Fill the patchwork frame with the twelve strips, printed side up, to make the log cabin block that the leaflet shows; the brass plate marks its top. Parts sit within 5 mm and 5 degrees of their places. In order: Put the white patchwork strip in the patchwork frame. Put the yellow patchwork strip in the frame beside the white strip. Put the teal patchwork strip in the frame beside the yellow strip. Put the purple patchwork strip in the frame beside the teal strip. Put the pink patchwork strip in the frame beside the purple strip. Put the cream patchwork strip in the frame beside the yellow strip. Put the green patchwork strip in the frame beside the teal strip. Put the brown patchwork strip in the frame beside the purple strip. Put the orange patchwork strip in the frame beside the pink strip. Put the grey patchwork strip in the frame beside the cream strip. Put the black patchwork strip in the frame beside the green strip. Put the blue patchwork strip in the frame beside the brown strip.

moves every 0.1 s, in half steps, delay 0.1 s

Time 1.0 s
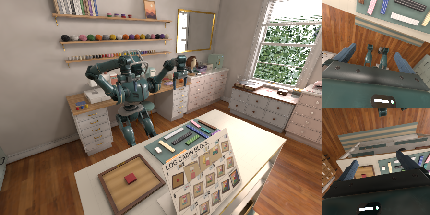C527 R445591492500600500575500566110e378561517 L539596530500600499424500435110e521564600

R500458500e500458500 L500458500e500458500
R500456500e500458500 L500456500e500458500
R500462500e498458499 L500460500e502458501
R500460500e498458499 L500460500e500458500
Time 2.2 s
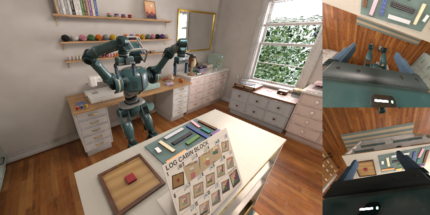C527 R445564492500600500575500566110e378534517 L539569530500600499424500435110e521537600

R500458500e500458500 L500460500e500458500
R500460500e500458500 L500460500e500458500
R500460500e500458500 L500458500e500458500
R499460502e500458500 L500458500e500458500
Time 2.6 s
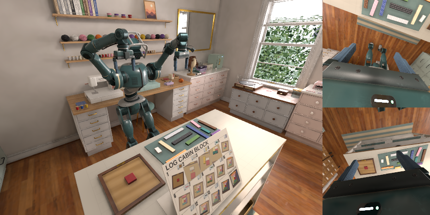C527 R445555492499600500575500566110e378525517 L539560530500600499424500435110e521528600

R500458500e500458500 L500458500e500458500
R500458500e500458500 L500458500e500458500
R500460500e500460500 L500460500e500458500
R500466500e499462498 L500466500e503458503
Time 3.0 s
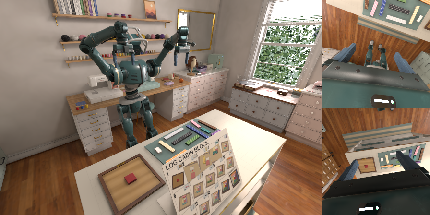C527 R445547492500600500575500566110e378518517 L539552530500600499424500435110e521521600

R500474500e495466496 L500476500e505462505
R500484500e497478497 L501486498e503474503
L500494500
hold
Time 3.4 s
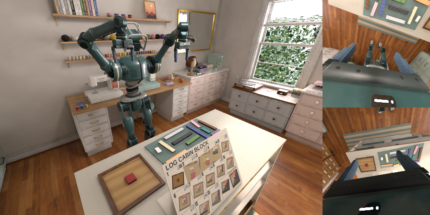C527 R444541492499600500575501566110e378511517 L538547530500600499424500435110e522514601

hold
hold
hold
hold
B501499505
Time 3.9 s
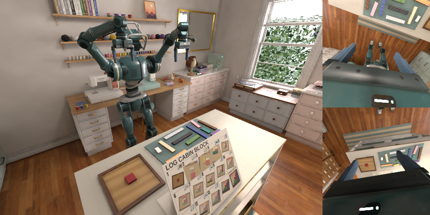C527 R444541492500600500575500566110e378511517 L538547530500600499424500435110e522513601

B503496512
B505494521
B507492529
B509490536
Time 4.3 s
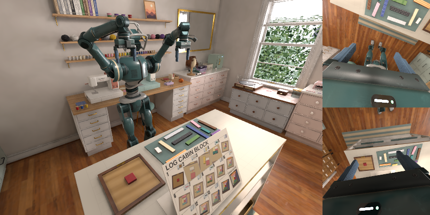C527 R450541490500600500571500570110e382511511 L542546533500600499428500431110e522513603

B511487544
B513485551
B514484558
B516482563
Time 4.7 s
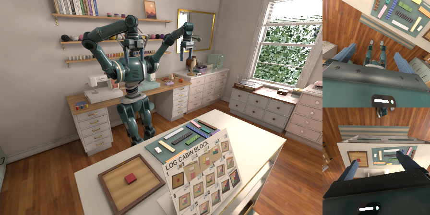C527 R464541486500600500562500579110e392511501 L550546541500600499437500422110e521513606

B517481568
B518480573
B519479578
B521478581
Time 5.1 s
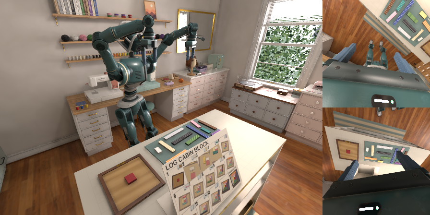C527 R491541484500600500542500591110e420511480 L562546558500600499457500410110e518513615

B521477582
B522477584
B521477584
B522477585
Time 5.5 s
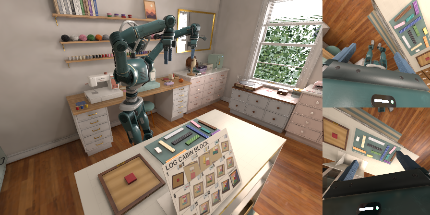C527 R520541489500600500518500598110e452511467 L570546577500600499481500402110e513513623

B521477583
B521478581
B520479578
B519479575
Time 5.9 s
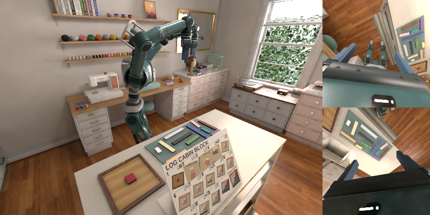C527 R542541499500600500497500600110e477511463 L573547596501600500502500400110e508513627

B517480571
B516482565
B515483560
B513485554
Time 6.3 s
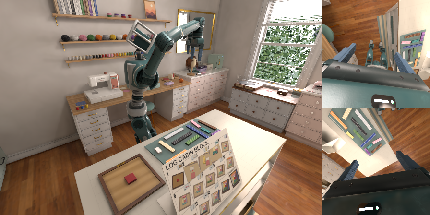C527 R562541513500600499476500597110e506511464 L571546613501600500522500403110e502513631

B512487548
B510489540
B508491532
B506493524
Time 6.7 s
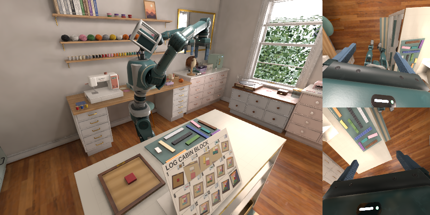C527 R573541524500600499463501593110e525511469 L569547625501600500535499406110e497513633

B504495516
B501497508
hold
hold
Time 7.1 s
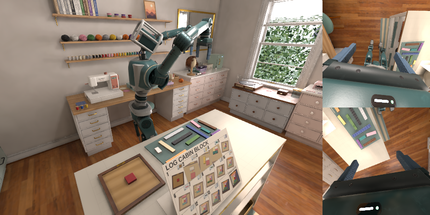C527 R576541527500600499459500591110e532511471 L567547628501600500539500408110e495513634

hold
hold
hold
R500500500
